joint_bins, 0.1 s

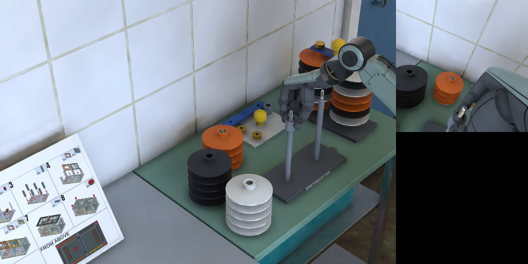R joints -17 -8 127 7 -80 14, 474 182 217, -4 26 -97, 99 15 0, 12, tips 21 33 149, 21 74 150, 8 54 76, -14 52 68. Torso joints 794. Base. Camera -613 1113 1213, 70 -41 -59, -53 -85 -3

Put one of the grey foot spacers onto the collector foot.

132 126 124 135 134 126 0 128 127 128 128 129 128 128 128 129 128 128 128 128 128 128 128
